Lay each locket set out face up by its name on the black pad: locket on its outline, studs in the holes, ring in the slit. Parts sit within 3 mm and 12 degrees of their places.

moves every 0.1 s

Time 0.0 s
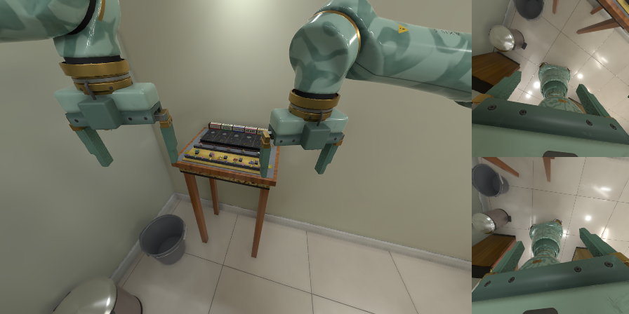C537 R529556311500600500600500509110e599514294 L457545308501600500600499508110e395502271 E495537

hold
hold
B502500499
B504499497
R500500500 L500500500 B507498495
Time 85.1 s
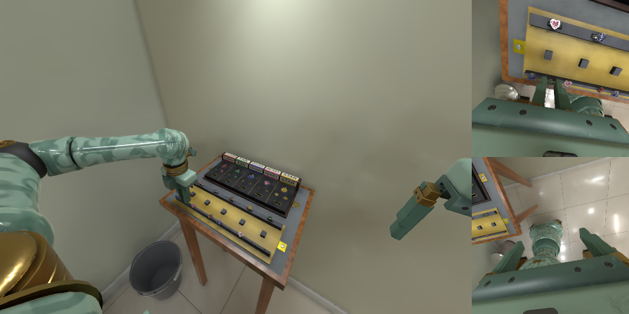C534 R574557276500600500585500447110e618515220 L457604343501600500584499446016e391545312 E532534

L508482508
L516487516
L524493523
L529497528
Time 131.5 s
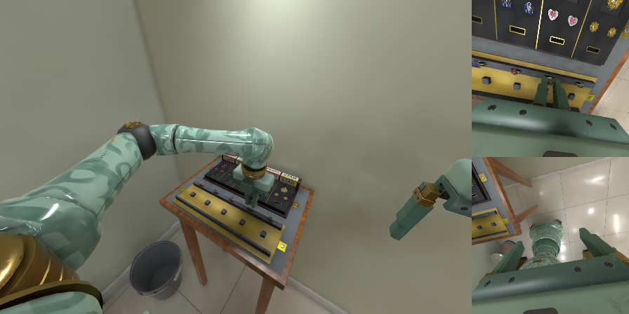C534 R574557276500600500585500447110e618515220 L514601336501600500584499446012e440545336 E532534

L526485506
L536493509
L540498511501500500500
L539499511
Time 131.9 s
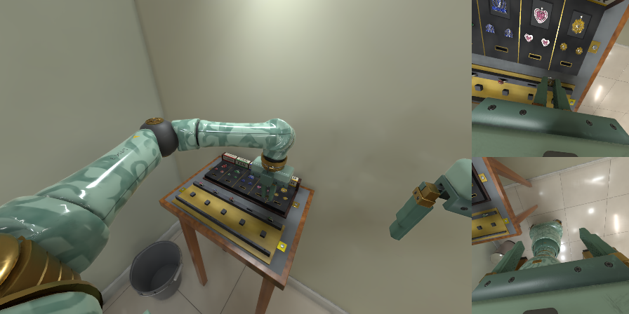C534 R574558276500600500585500447110e618515220 L529598340500600499584500446012e454543336 E532534

L531500508
L523502505
L512503503
L504503501
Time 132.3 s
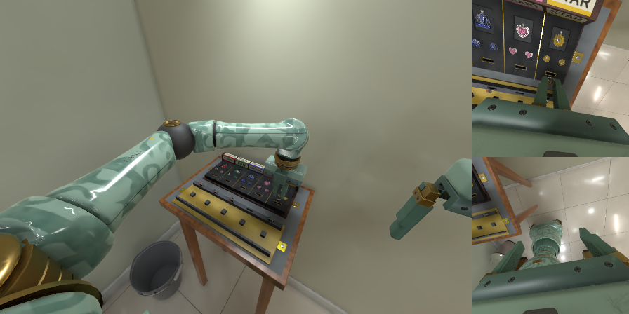C534 R574558276500600500585500447110e618515220 L537599342501600500584499446012e464543335 E532534

hold
hold
hold
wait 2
L500505500
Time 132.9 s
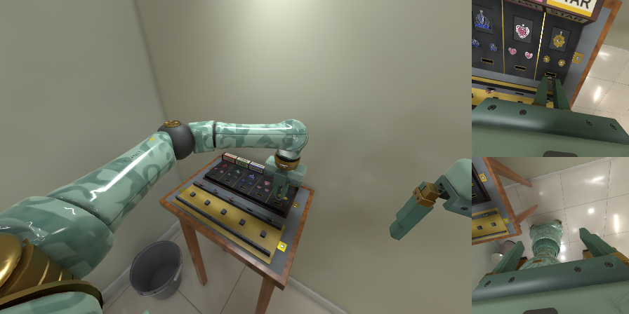C534 R574558276500600500585500447110e618515220 L537599342501600500584499446012e464544335 E532534

L500510500
L500511499
L500507499
L500504499
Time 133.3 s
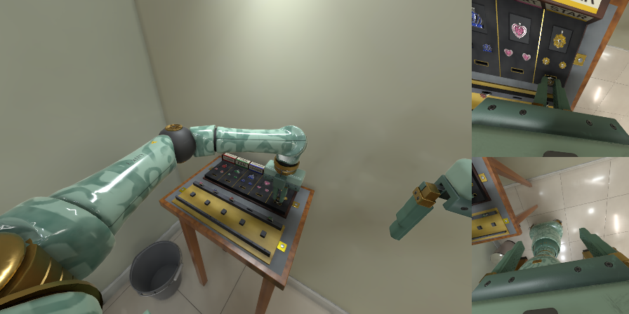C534 R574558276500600500585500447110e618515220 L537603342501600500584499446012e464546335 E532534

L500504500
L500506500
L499507500
L499507500
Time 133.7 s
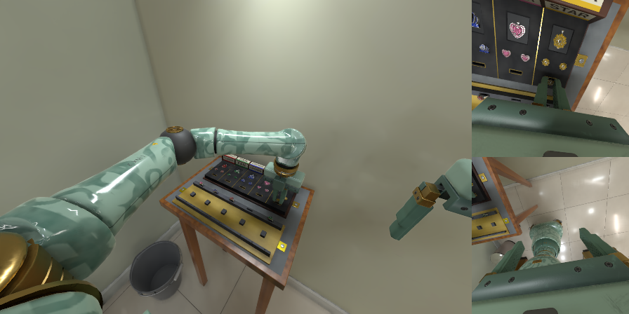C534 R574558276500600500585500447110e618515220 L537605342501600500584499446012e464547335 E532534

L499506500
hold
hold
hold
L500501500500500500510
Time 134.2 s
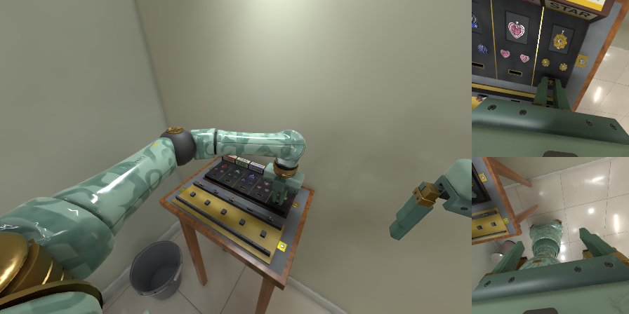C534 R574558276500600500585500447110e618515221 L537606342501600500584499446012e464548335 E532534

L500499500500500500506
L500495499
L499490498500500500507
L495488492
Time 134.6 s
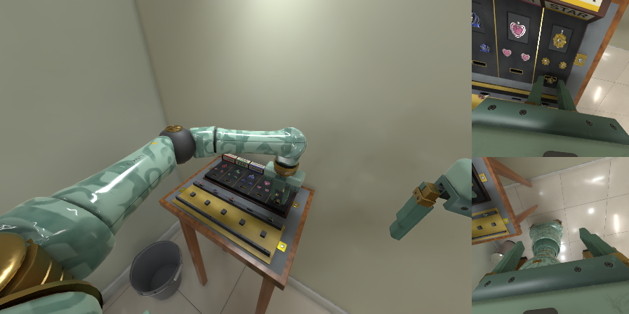C534 R574557276500600500585500447110e618515220 L537603341501600500584499446026e464547335 E532534

L491489485
L486493477e486497503
L484497471
L483500471
